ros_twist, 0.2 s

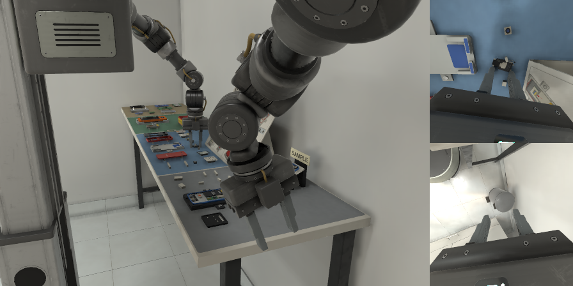R 336 -356 133, 34 -5 -94, 94 8 34, 50. L 406 550 15, 0 0 -100, 99 -16 0, 29. Base. Camera 106 -773 430, 27 92 -29, 96 -28 0

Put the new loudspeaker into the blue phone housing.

right_twist: {linear: {x: 0.000, y: 0.000, z: 0.000}, angular: {x: 0.00, y: 0.00, z: 0.00}}
right_gripper: {position: 0.050}
left_twist: {linear: {x: 0.000, y: 0.000, z: 0.000}, angular: {x: 0.00, y: 0.00, z: 0.00}}
left_gripper: {position: 0.027}
cmd_vel: {linear: {x: 0.000, y: 0.000}, angular: {z: 0.00}}
